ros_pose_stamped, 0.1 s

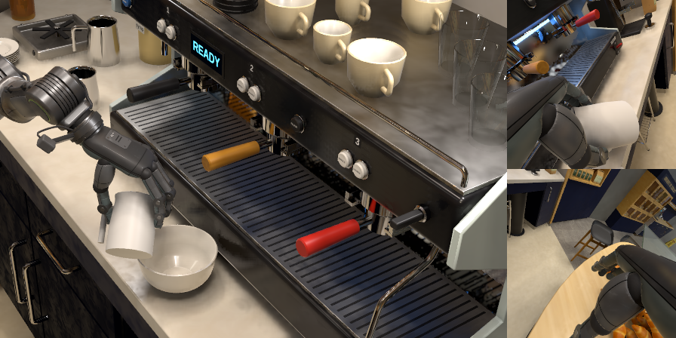R 568 -452 389, 0 0 -100, 100 0 0, 114, tips 18 -13 147, 25 124 148, 5 125 149, -15 125 145, -33 123 122. L 874 404 161, 13 0 -99, -75 -66 -10, 66, tips 18 -14 148, 25 -100 149, 5 -95 149, -15 -92 145, -33 -106 130. Camera 1886 -228 1041, -62 56 -55, 65 76 4
right_pose: {position: {x: 0.5684, y: -0.4521, z: 0.3889}, orientation: {x: -0.707, y: -0.707, z: 0.001, w: 0.001}}
right_gripper: {position: 0.1142}
right_thumb: {thumb_x: 0.0177, thumb_y: -0.0126, thumb_z: 0.1470}
right_index: {index_x: 0.0251, index_y: 0.1241, index_z: 0.1484}
right_middle: {middle_x: 0.0047, middle_y: 0.1246, middle_z: 0.1491}
right_ring: {ring_x: -0.0149, ring_y: 0.1251, ring_z: 0.1447}
right_little: {little_x: -0.0334, little_y: 0.1229, little_z: 0.1224}
left_pose: {position: {x: 0.8744, y: 0.4040, z: 0.1610}, orientation: {x: -0.908, y: 0.413, z: -0.062, w: 0.027}}
left_gripper: {position: 0.0658}
left_thumb: {thumb_x: 0.0177, thumb_y: -0.0140, thumb_z: 0.1480}
left_index: {index_x: 0.0246, index_y: -0.0999, index_z: 0.1494}
left_middle: {middle_x: 0.0046, middle_y: -0.0953, middle_z: 0.1493}
left_ring: {ring_x: -0.0147, ring_y: -0.0922, ring_z: 0.1446}
left_little: {little_x: -0.0327, little_y: -0.1062, little_z: 0.1299}

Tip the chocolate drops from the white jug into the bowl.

right_pose: {position: {x: 0.5686, y: -0.4522, z: 0.3888}, orientation: {x: -0.707, y: -0.707, z: 0.001, w: 0.001}}
left_pose: {position: {x: 0.9108, y: 0.4122, z: 0.1497}, orientation: {x: -0.934, y: 0.336, z: -0.122, w: 0.019}}
left_gripper: {position: 0.0512}
left_thumb: {thumb_x: 0.0179, thumb_y: -0.0338, thumb_z: 0.1460}
left_index: {index_x: 0.0242, index_y: -0.0887, index_z: 0.1486}
left_middle: {middle_x: 0.0049, middle_y: -0.0890, middle_z: 0.1484}
left_ring: {ring_x: -0.0147, ring_y: -0.0920, ring_z: 0.1445}
left_little: {little_x: -0.0326, little_y: -0.1064, little_z: 0.1302}
